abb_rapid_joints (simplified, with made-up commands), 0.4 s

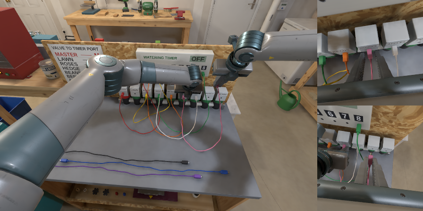R joints 113 42 -115 109 -106 64 -108, 709 -234 272, 50 0 -87, -1 -100 0, 13. L joints 88 -2 -106 67 64 -66 79, 781 -100 118, 50 0 -87, -1 -100 0, 30. Torso joints 800. Base. Head 4 44. Camera 139 3 669, 71 5 -70, 7 -100 0
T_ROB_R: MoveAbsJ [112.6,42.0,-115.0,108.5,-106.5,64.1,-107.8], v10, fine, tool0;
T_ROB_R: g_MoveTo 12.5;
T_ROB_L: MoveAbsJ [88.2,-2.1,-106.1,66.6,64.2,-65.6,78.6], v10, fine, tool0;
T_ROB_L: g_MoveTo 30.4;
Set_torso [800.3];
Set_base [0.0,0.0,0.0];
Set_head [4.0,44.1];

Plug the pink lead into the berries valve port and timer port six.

T_ROB_R: MoveAbsJ [112.8,41.8,-114.8,108.4,-106.1,64.3,-107.8], v10, fine, tool0;
T_ROB_R: g_MoveTo 0.4;
T_ROB_L: MoveAbsJ [92.4,1.0,-107.2,81.7,63.5,-70.2,89.2], v200, fine, tool0;
Set_torso [797.5];
Set_base [-0.2,0.0,0.0];
Set_head [3.9,44.1];
